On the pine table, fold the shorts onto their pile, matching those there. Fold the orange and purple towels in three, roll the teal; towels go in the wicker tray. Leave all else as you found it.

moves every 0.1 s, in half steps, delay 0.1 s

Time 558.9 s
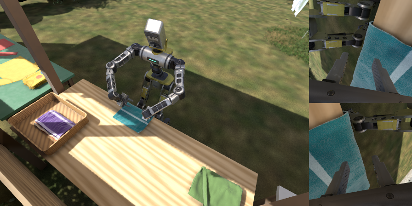C548 R462766481554580526544446572048e416709536 L501766457502580559456554428048e560701459

R475482463476498517503 L477482465471502512503e506466497
R472486461476498519500 L474486461471502512500
R472490459474498520500 L472490459472502514500
R474498459476498519500 L474498457473502512500
R474506459478498517503 L474504457473500512503
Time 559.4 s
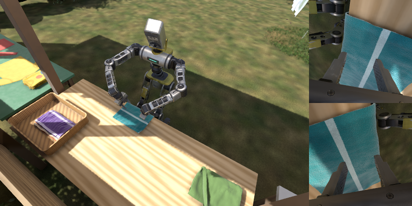C548 R455763472540591509550470581051e415704536 L495763448493592539450530419051e561695458

R474516457480500517500e507490491 L474516457475500510500
R474522455480500517500 L474524457475500510500
R474528455482500517500 L474530457477500509500
R474532459484500514500 L474532459479502509500
R481530468488500512500 L479528467485502506500
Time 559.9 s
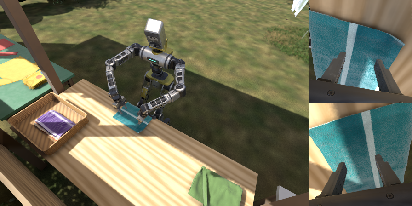C548 R448768460526596493552492585054e417703534 L488768436485597518448507415054e559696458

R487522478491500509503 L487520478488500504500
R492510489495500505500 L492510489
hold
R500500500
L502500500
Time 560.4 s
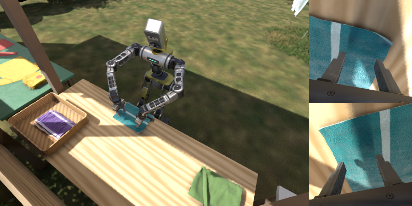C548 R446772456521597488552500585057e419705532 L485772432483598511448500415054e556698459

hold
hold
R500500500
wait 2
R498504500 L496504501
R494508501 L494508501
R490514501 L490514501
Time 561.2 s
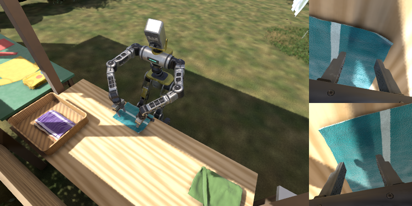C548 R445773456521597488552500585057e419705532 L485773432483598511448500415054e555699459

R488518502 L490516501e486502502
R490520503 L488520504
R490522503 L490520501
R492522501 L494524501
R494524501 L494524501
